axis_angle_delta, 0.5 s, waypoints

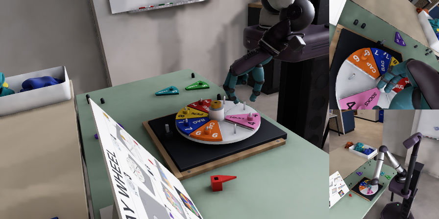R 360 239 120, 2 -5 -100, 91 -41 4, 30, tips 15 24 124, 24 69 125, 7 69 125, -10 40 65, -21 39 60. Base. Camera 758 813 448, -25 -86 -45, -93 34 -12

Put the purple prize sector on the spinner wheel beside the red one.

position: 17.6 -11.7 -0.9; rotation: 0.05 0.03 1.00 30.0; gripper: 3.0; thumb: 0.0 0.0 0.0; index: 0.0 0.0 0.0; middle: -0.1 0.0 0.0; ring: 0.0 0.0 0.0; little: 0.0 0.0 0.0
base: 0.0 0.0 0.0
